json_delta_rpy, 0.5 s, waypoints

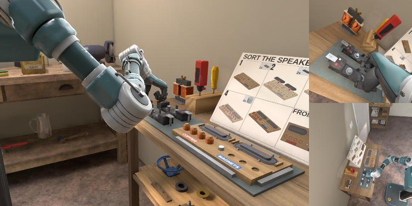R 502 -7 59, 1 0 -100, 100 -1 1, 13, tips 17 27 106, 18 67 108, 6 44 74, -10 40 66, -21 39 60. Base. Camera 58 -802 334, 46 84 -28, 88 -48 0

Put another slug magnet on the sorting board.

{"arm": {"position": {"x": -0.1, "y": 20.6, "z": -24.0}, "rotation": {"roll": 0.1, "pitch": -0.1, "yaw": 0.0}, "grip": 0.14, "thumb": {"thumb_x": -0.2, "thumb_y": -1.7, "thumb_z": 0.3}, "index": {"index_x": 0.2, "index_y": 0.6, "index_z": -0.5}, "middle": {"middle_x": 0.0, "middle_y": 0.0, "middle_z": 0.1}, "ring": {"ring_x": -0.1, "ring_y": -0.1, "ring_z": -0.1}, "little": {"little_x": -0.3, "little_y": 0.0, "little_z": -0.6}}, "base": {"forward": -0.1, "left": 0.2, "turn_left": 0.0}}
